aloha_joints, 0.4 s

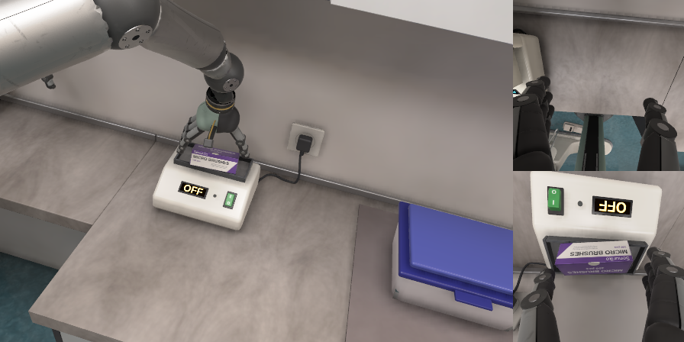R joints -62 140 16 69 -25 33 32, 666 -492 152, 24 9 -97, -17 98 5, 126, tips 0 -74 146, 23 75 147, 0 74 147, -23 74 147. L joints 54 -17 -16 60 8 -115 106, 672 -3 208, 0 0 -100, 0 -100 0, 126, tips 0 76 145, 23 -74 147, 0 -74 147, -23 -74 147. Torso joints 802. Camera -113 -707 780, 76 10 -65, 25 -96 13
[0.944, -0.294, -0.278, 1.040, 0.135, -2.015, 1.846, 1.00, 0.000, 0.076, 0.145, 0.023, -0.074, 0.147, 0.000, -0.074, 0.147, -0.023, -0.074, 0.147, -1.085, 2.438, 0.277, 1.209, -0.430, 0.575, 0.556, 1.00, 0.000, -0.074, 0.146, 0.023, 0.075, 0.147, 0.000, 0.074, 0.147, -0.023, 0.074, 0.147, 0.802]

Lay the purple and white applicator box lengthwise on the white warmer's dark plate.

[0.944, -0.294, -0.278, 1.040, 0.135, -2.015, 1.846, 1.00, 0.000, 0.076, 0.145, 0.023, -0.074, 0.147, 0.000, -0.074, 0.147, -0.023, -0.074, 0.147, -1.097, 2.450, 0.275, 1.185, -0.433, 0.604, 0.552, 1.00, 0.000, -0.075, 0.146, 0.023, 0.074, 0.147, 0.000, 0.074, 0.147, -0.023, 0.074, 0.147, 0.802]
